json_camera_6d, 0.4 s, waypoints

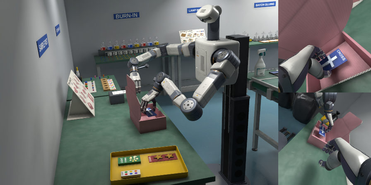R -6 -11 1970, 8 99 14, 9 13 -99, 36, tips 15 22 124, 21 72 125, 4 72 125, -12 73 122, -27 75 109. L 60 114 1738, 8 95 31, 96 -16 24, 51, tips 15 -12 124, 21 -78 125, 4 -78 125, -13 -78 122, -28 -90 109. Base. Camera 1544, -7 -95 -31
{"right": {"position": [-0.006, -0.011, 1.970], "rotation": [0.993, -0.095, 0.075, 0.087, 0.132, -0.987], "gripper": 0.036, "thumb": [0.015, 0.022, 0.124], "index": [0.021, 0.072, 0.125], "middle": [0.004, 0.072, 0.125], "ring": [-0.012, 0.073, 0.122], "little": [-0.027, 0.075, 0.109]}, "left": {"position": [0.060, 0.114, 1.738], "rotation": [-0.281, -0.281, 0.917, 0.956, -0.159, 0.245], "gripper": 0.051, "thumb": [0.015, -0.012, 0.124], "index": [0.021, -0.078, 0.125], "middle": [0.004, -0.078, 0.125], "ring": [-0.013, -0.078, 0.122], "little": [-0.028, -0.090, 0.109]}, "base": [0.000, 0.000, 0.000]}

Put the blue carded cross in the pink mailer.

{"right": {"position": [-0.006, -0.011, 1.969], "rotation": [0.993, -0.094, 0.075, 0.087, 0.132, -0.987], "gripper": 0.035, "thumb": [0.016, 0.021, 0.124], "index": [0.021, 0.072, 0.125], "middle": [0.004, 0.072, 0.125], "ring": [-0.012, 0.074, 0.122], "little": [-0.027, 0.075, 0.109]}, "left": {"position": [0.057, 0.180, 1.765], "rotation": [-0.264, -0.292, 0.919, 0.962, -0.148, 0.229], "gripper": 0.036, "thumb": [0.016, -0.027, 0.122], "index": [0.020, -0.069, 0.124], "middle": [0.004, -0.074, 0.124], "ring": [-0.012, -0.076, 0.121], "little": [-0.027, -0.090, 0.109]}, "base": [0.000, 0.000, 0.000]}
